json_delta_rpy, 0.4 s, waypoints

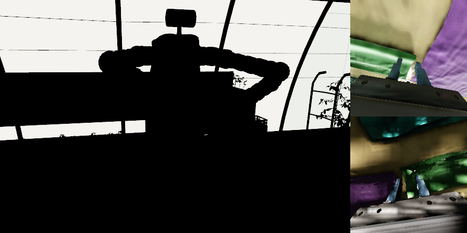R 770 -37 841, -7 17 -98, -100 0 7, 35. L 776 50 841, -8 -17 -98, 100 0 -8, 35. Base. Camera 1862 -433 1282, -95 22 -23, 22 98 1

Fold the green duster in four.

{"right": {"position": {"x": 0.6, "y": -0.6, "z": -23.9}, "rotation": {"roll": 0.0, "pitch": -0.1, "yaw": 0.0}}, "left": {"position": {"x": 3.2, "y": 0.0, "z": -23.0}, "rotation": {"roll": 0.0, "pitch": 0.0, "yaw": 0.1}}, "base": {"forward": 0.0, "left": -0.1, "turn_left": 0.0}}
